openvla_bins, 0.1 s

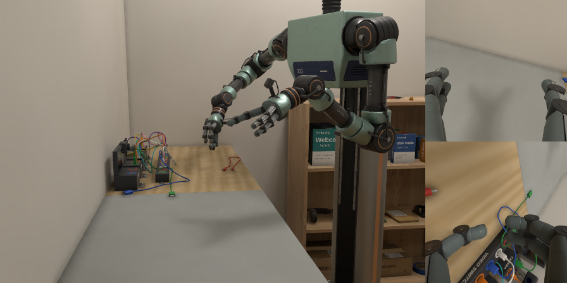R -14 17 1727, -23 82 -53, -24 -57 -79, 22, tips 0 -20 130, 12 19 131, -12 19 130. L 86 -45 1169, -82 48 -30, -41 -15 90, 126, tips 0 75 145, 12 -74 147, -12 -74 147. Base. Camera 1228, -1 -99 -17

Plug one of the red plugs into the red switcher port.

133 130 132 142 104 132 46 128 128 128 128 128 128 128 128 128 128 128 128 128 128 128 255 128 128 128 128 128 128 128 128 128 128 128 128
